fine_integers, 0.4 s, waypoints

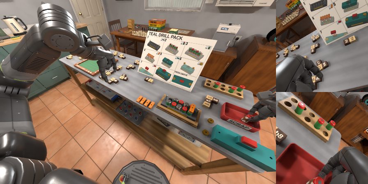R 482 -386 18, 0 0 -100, 95 -30 0, 9, tips 16 30 124, 15 63 126, 7 45 62, -10 43 56, -22 42 51. L 421 259 171, 0 -1 -100, -100 1 0, 39, tips 15 -9 124, 15 -84 125, 6 -43 74, -10 -40 66, -21 -39 60. Base. Head 18 40. Camera 134 26 416, 64 24 -73, 31 -95 -4
48160,-38586,1800,-25335,-18512,30,908,1572,3002,12412,1514,6304,12550,660,4516,6219,-1030,4279,5576,-2206,4203,5115,42112,25932,17054,22117,-22280,104,3915,1541,-943,12445,1540,-8373,12548,624,-4345,7402,-1005,-4001,6600,-2128,-3886,5995,0,0,0,3145,6997

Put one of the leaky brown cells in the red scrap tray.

48231,-38619,1783,-25333,-18508,37,1723,1563,2346,12419,1517,7033,12559,660,4516,6419,-1063,4227,5631,-2206,4103,5215,42120,25924,17052,22109,-22272,115,3903,1607,-1003,12443,1545,-8351,12550,625,-4355,7390,-1012,-3963,6568,-2098,-3876,5988,13,22,3,3138,6996
